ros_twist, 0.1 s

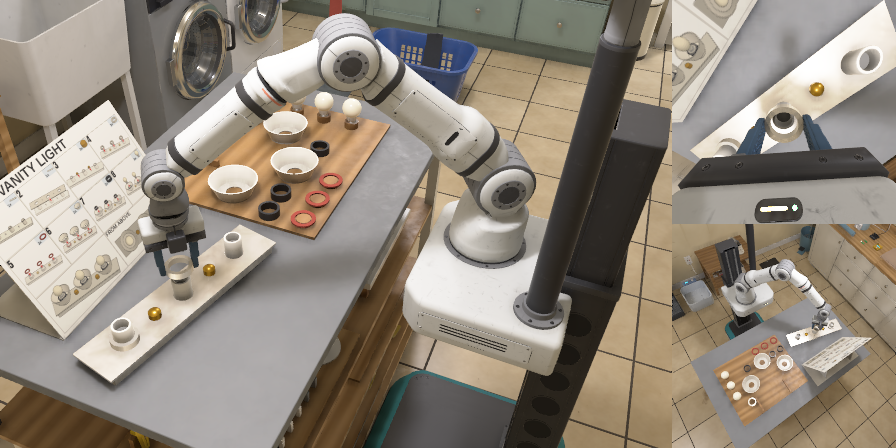R 582 317 103, 5 -6 -100, -69 -73 1, 52. Base. Camera -62 1081 1015, 29 -71 -64, -92 -40 2

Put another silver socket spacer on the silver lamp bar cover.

twist: {linear: {x: 0.000, y: 0.002, z: -0.003}, angular: {x: 0.00, y: 0.00, z: 0.00}}
gripper: {position: 0.042}
cmd_vel: {linear: {x: 0.000, y: 0.000}, angular: {z: 0.00}}
